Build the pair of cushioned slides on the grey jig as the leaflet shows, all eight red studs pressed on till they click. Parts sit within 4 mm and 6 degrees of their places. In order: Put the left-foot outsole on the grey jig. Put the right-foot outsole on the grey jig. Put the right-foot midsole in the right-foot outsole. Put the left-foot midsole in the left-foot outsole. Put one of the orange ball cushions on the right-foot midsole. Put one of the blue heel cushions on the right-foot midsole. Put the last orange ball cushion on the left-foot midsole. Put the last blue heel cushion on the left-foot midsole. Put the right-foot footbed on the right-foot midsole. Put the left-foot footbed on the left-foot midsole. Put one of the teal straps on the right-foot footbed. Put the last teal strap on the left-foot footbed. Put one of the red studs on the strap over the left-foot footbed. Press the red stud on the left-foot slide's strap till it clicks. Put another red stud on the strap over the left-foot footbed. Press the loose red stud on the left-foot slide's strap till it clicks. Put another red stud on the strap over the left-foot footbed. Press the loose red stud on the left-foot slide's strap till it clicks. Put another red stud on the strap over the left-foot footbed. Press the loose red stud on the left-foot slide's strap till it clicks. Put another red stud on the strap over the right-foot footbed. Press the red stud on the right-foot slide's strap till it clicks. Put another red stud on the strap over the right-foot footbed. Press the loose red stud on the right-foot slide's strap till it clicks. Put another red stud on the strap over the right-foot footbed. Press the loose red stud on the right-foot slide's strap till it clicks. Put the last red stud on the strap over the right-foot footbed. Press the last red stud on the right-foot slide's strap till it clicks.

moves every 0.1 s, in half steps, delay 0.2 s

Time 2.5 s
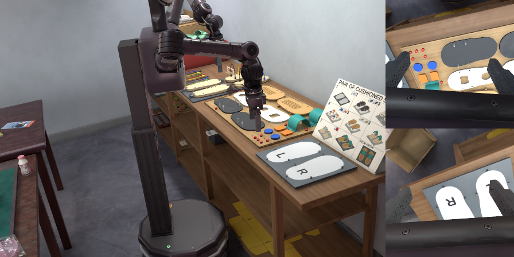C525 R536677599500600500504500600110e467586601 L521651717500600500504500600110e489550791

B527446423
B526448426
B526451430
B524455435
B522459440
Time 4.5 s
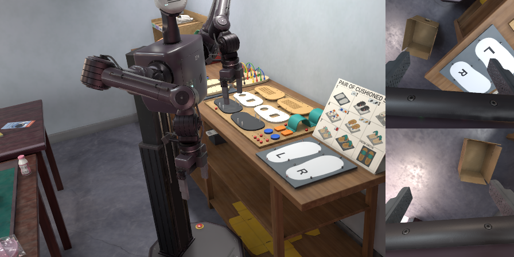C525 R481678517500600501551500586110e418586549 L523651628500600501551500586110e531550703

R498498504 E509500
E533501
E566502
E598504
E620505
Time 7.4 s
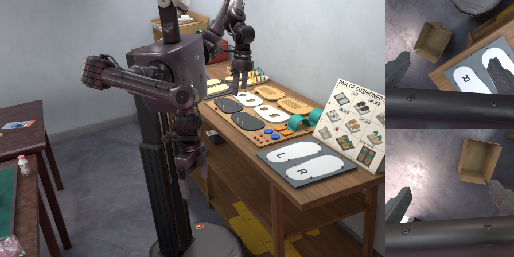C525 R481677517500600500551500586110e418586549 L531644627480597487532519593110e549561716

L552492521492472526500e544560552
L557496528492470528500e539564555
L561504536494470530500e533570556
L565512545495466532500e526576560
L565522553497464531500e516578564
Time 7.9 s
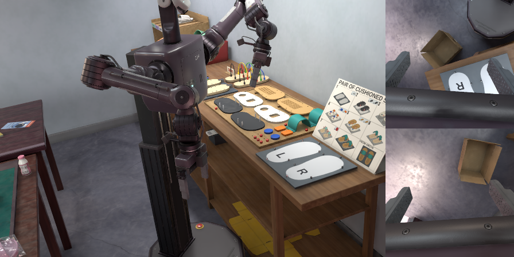C525 R481677517500600500551500586110e417586549 L546642632462588472501531595110e560578732

L563532564497464533500e506580566
L561540573500462535500e496580566
L555548584502460536500e484578567
L549556592502460536500e472574570
L538562600504458536500e459570566
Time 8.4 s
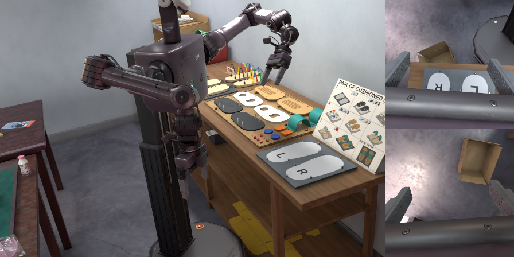C525 R481677517500600500551500586110e417586549 L564650648449572454458526587110e560601752

L528566609506458538500e453566564
L517570613506458538500
L509572617508456535500
L504574622514450534500
L504578630520444535500
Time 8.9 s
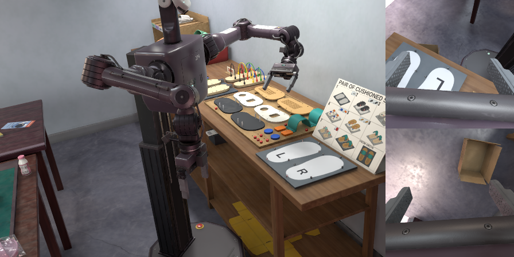C525 R481677517500600500551500586110e417586549 L573669677449555434422501562110e544618770

L504586640528438535500
L507594652539430537500e419508532
L505600671549422536500
L500602693555414537500
L488594703557410537500
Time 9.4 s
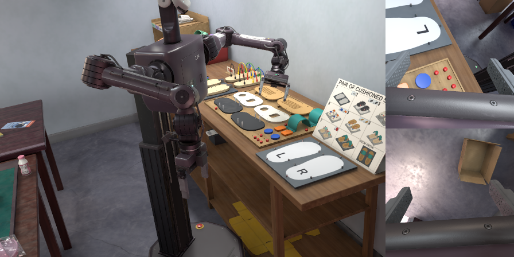C525 R481677517500600500551500586110e418586549 L575693716473561425408462502110e520624781

L475580702557412535500
L463562693552418530500
L453546678546422525500
L444532666544428521500e449492501
L439520651541434518500e452492498
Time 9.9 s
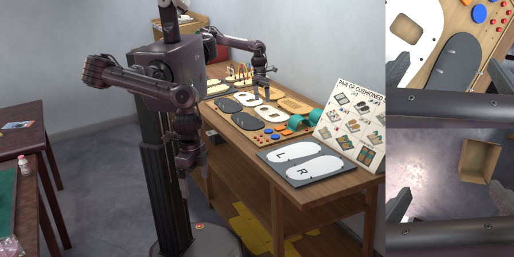C525 R481677517500600500551500586110e418586549 L568715771501589454457458420110e501621784

L437510633536442515500e461488498
L440502616531448512500e466490495
L443498596527456510500e473496498
L450496579522464507500e477496497
L460494560517474504500
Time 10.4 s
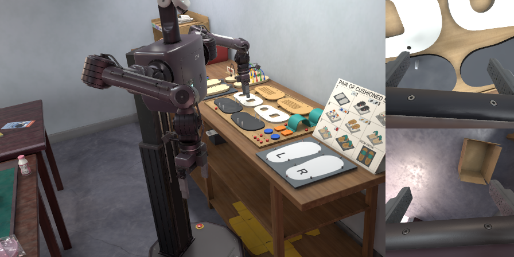C525 R481677517500600500551500586110e418586549 L550719809503599487516487402110e490618783

L470494541513482503500
L482496522509490502500
L492498508
L498500500500498500500
hold
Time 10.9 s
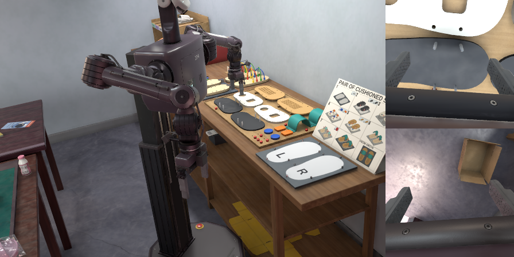C525 R481677517500600500551500586110e418586549 L542718821500600500534500406110e487617782

hold
L498498500500502500466
hold
hold
hold
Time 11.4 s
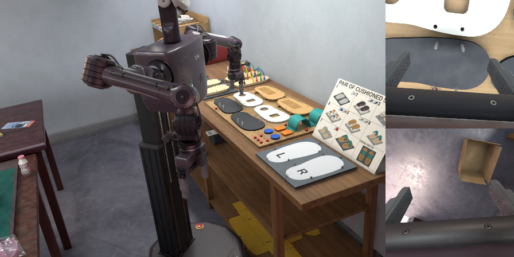C525 R481677517500600500551500586110e418586549 L542718821500600500534500406110e487617782

hold
hold
hold
hold
L498502500
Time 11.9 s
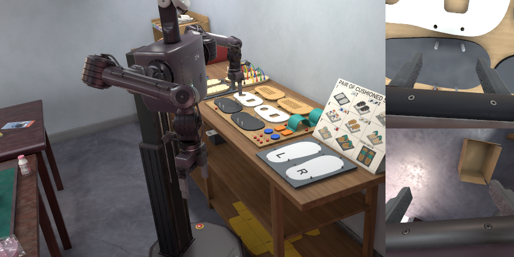C525 R481677517500600500551500586110e418586549 L542718821500600500534500406076e487617782

L498524498
L498548498
L498558500
L500560500
L500552500e512534499
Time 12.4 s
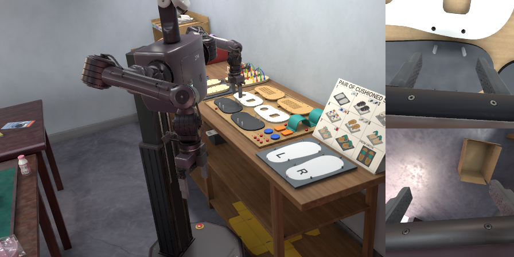C525 R481677517500600500551500586110e418586549 L542726821500600500534500406076e490621783

L498542500e508530498
L496526499e506514499
hold
hold
L498498500500500500470
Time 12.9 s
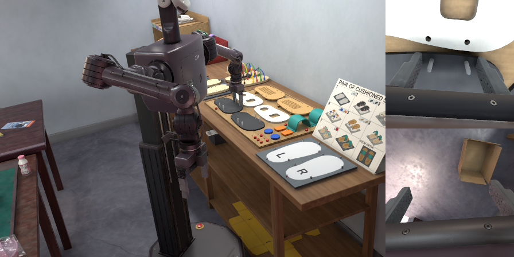C525 R481677517500600500551500586110e418586549 L542736821500600500534500406076e493626783

hold
hold
hold
hold
hold
hold
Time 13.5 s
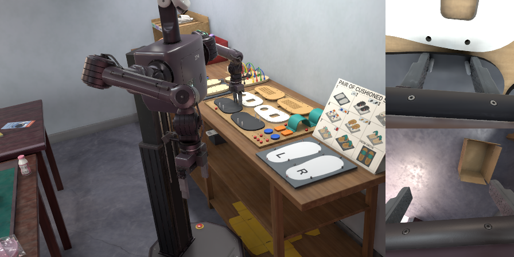C525 R481677517500600500551500586110e418586549 L542736821500600500534500406055e493626783

hold
hold
hold
L496498499
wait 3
L500478492500498500500
L505460478500494500500
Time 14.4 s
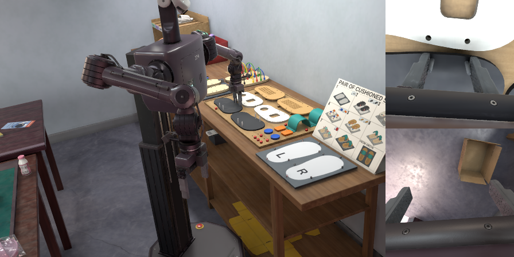C525 R481677517500600500551500586110e418586549 L541736821500600500534500406055e492626783

L515460448500484500500
L526468414500472500500
L536474392500466500500e474514493
L540478383500464500500e496504499
L541484378500464500500e513494503
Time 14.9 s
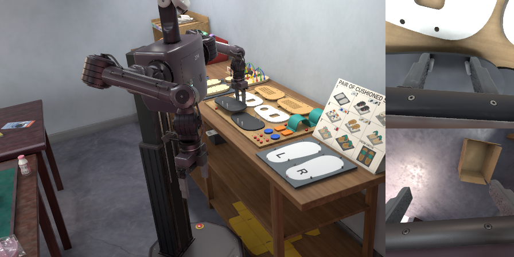C525 R481677517500600500551500586110e418586549 L547727803500600500552500414055e485624782

L541488378498462500500e532488507
L539490381498462500500
L539492381498462500500
L539492381498462500500e565502506
L539494381500462500500e582500502
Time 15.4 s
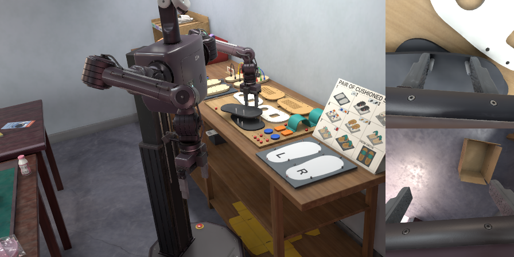C525 R481677517500600500551500586110e418586549 L559724770500600500578500438055e494624783

L539496379500462500500e596498497
L541496378498462498500e610490488
L537498379498462500500
L539496379498462500500
L541498380498462500500
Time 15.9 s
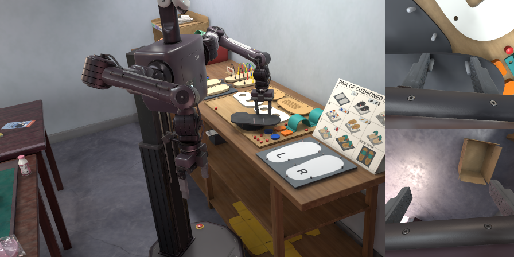C525 R481677517500600500551500586110e418586549 L571723733500600500596500473055e521622781

L541498380498462500500
L539500381500462500500
L539500379500462500500e617484409
L539502379498462500500e602486396
L539504381498462498500
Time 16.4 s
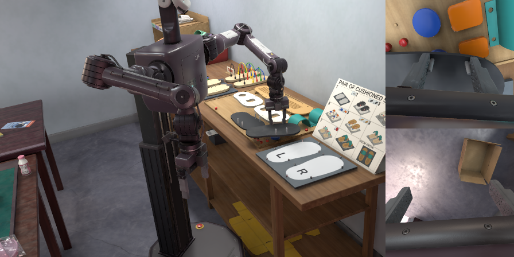C525 R481677517500600500551500586110e418586549 L583724699500600500600500509055e554619762

L534508392500466498500
L529510410498472500500
L519520445498482500500
L506530480
L502520498498498498500
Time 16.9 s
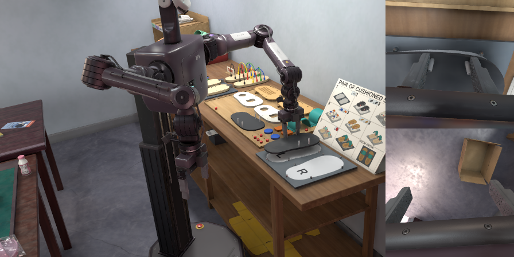C525 R481678517500600500551500586110e417586549 L591727676500600500594500533055e571620737

hold
L498498502
hold
L498500500
L498502502
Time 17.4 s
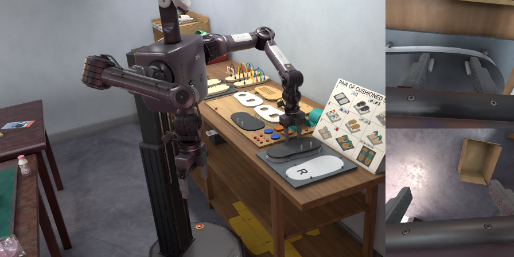C525 R481677517500600500551500586110e417586549 L591730676500600500594500534055e571622736

L497508505
L497518505
L498526502500500500517
L500518502
hold
